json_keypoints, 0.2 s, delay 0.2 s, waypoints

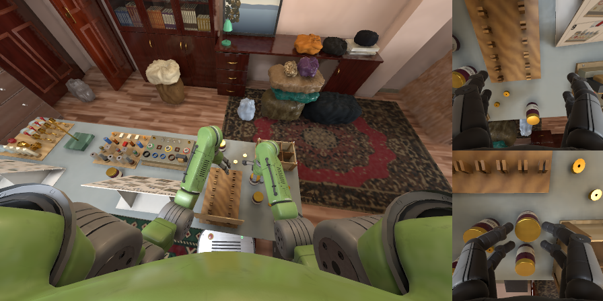R 422 -159 98, 0 1 -100, 99 -11 0, 46, tips 18 -31 147, 18 31 146, -18 31 146, -18 -31 147. L 437 66 167, 0 0 -100, 25 97 0, 126, tips 18 74 147, 18 -74 147, -18 -74 147, -18 74 147. Base. Camera 101 1 870, 52 1 -85, 2 -100 0
{"right": {"points": [422.0, -159.6, 217.5, 389.0, -155.5, 97.6, 454.5, -162.4, 97.4], "thumb": [18.4, -30.6, 146.6], "index": [18.4, 31.3, 146.3], "middle": [-18.4, 30.7, 146.5], "ring": [-18.4, -31.1, 146.6]}, "left": {"points": [436.9, 66.5, 286.9, 455.4, 137.1, 166.9, 419.1, -4.4, 166.9], "thumb": [18.4, 74.0, 146.6], "index": [18.4, -74.1, 146.5], "middle": [-18.4, -74.0, 146.6], "ring": [-18.4, 74.0, 146.6]}, "base": [0.0, 0.0, 0.000]}

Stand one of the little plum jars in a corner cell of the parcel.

{"right": {"points": [422.0, -157.5, 203.6, 388.3, -154.4, 83.7, 455.0, -161.2, 83.5], "thumb": [18.4, -30.5, 146.6], "index": [18.4, 31.6, 146.4], "middle": [-18.4, 30.6, 146.5], "ring": [-18.4, -31.0, 146.7]}, "left": {"points": [437.2, 67.5, 287.4, 456.0, 137.8, 167.3, 418.6, -3.4, 167.5], "middle": [-18.4, -74.1, 146.5], "ring": [-18.4, 74.1, 146.5]}, "base": [-0.4, 0.1, 0.000]}
